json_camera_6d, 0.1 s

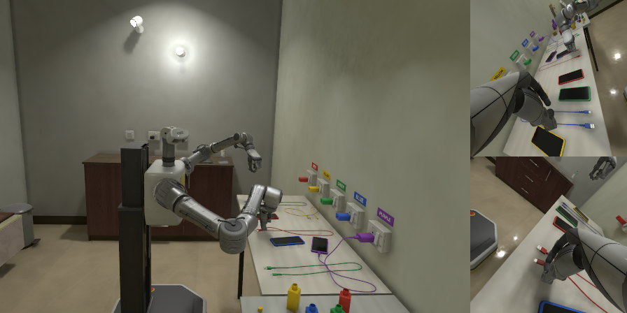R 141 362 1589, -4 99 17, -9 -17 98, 0, tips 19 44 122, 20 59 123, 7 47 75, -11 45 66. L 118 100 2050, -1 99 12, -57 -11 82, 0, tips 18 -39 122, 19 -64 124, 7 -47 80, -11 -44 71. Base. Camera 690, 4 -98 -19
{"right": {"position": [0.141, 0.362, 1.589], "rotation": [-0.996, -0.024, -0.091, -0.086, -0.169, 0.982], "gripper": 0.000, "thumb": [0.019, 0.044, 0.122], "index": [0.020, 0.059, 0.123], "middle": [0.007, 0.047, 0.075], "ring": [-0.011, 0.045, 0.066]}, "left": {"position": [0.118, 0.100, 2.050], "rotation": [-0.824, 0.058, -0.564, -0.567, -0.108, 0.817], "gripper": 0.000, "thumb": [0.018, -0.039, 0.122], "index": [0.019, -0.064, 0.124], "middle": [0.007, -0.047, 0.080], "ring": [-0.011, -0.044, 0.071]}, "base": [0.000, 0.000, 0.000]}

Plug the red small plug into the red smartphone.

{"right": {"position": [0.142, 0.357, 1.588], "rotation": [-0.997, -0.028, -0.074, -0.068, -0.167, 0.984], "gripper": 0.000, "thumb": [0.020, 0.057, 0.116], "index": [0.022, 0.047, 0.116], "middle": [0.007, 0.047, 0.074], "ring": [-0.011, 0.045, 0.066]}, "left": {"position": [0.118, 0.100, 2.050], "rotation": [-0.814, 0.064, -0.578, -0.581, -0.126, 0.804], "gripper": 0.001, "thumb": [0.018, -0.039, 0.122], "index": [0.019, -0.064, 0.124], "middle": [0.007, -0.047, 0.081], "ring": [-0.011, -0.044, 0.071]}, "base": [0.000, 0.000, 0.000]}
